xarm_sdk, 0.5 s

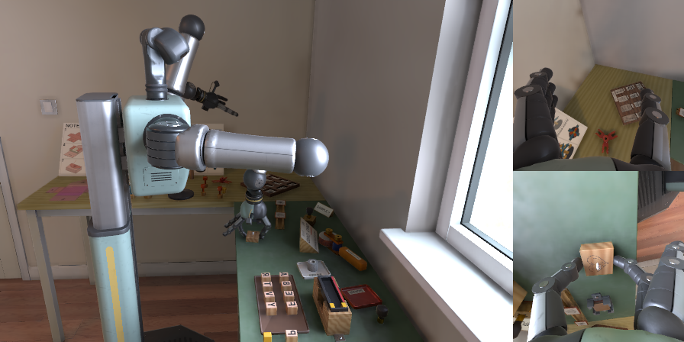R 356 -35 20, 4 17 -99, -92 39 3, 43, tips 0 -32 145, 23 98 133, 0 29 147, -23 101 130. L 401 567 392, 87 28 -40, 21 -95 -23, 126, tips 0 76 145, 23 -74 147, 0 -74 147, -23 -74 147. Base. Camera 34 -1100 627, 28 91 -31, 96 -29 2
right.set_servo_cartesian([355.5, -35.3, 19.5, 178.3, 9.6, -113.1])
right.set_gripper_position(289)
right.move_thumb(0.0, -31.6, 145.2)
right.move_index(23.0, 98.5, 132.8)
right.move_middle(0.0, 29.0, 146.7)
right.move_ring(-23.0, 101.3, 130.4)
left.set_servo_cartesian([400.7, 566.6, 391.7, -150.4, -62.5, -14.6])
left.set_gripper_position(850)
left.move_thumb(0.0, 75.7, 144.9)
left.move_index(23.0, -74.1, 146.5)
left.move_middle(0.0, -74.1, 146.5)
left.move_ring(-23.0, -74.1, 146.5)
base.move(0.0, 0.0, 0.0)

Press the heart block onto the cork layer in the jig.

right.set_servo_cartesian([355.8, -35.5, 27.4, 178.2, 9.6, -113.1])
right.set_gripper_position(165)
right.move_thumb(0.0, -14.9, 139.9)
right.move_index(23.0, 92.0, 138.1)
right.move_middle(0.0, 4.4, 138.3)
right.move_ring(-23.0, 92.9, 136.6)
left.set_servo_cartesian([400.8, 566.5, 391.6, -150.3, -62.5, -14.7])
base.move(0.0, -0.1, 0.0)
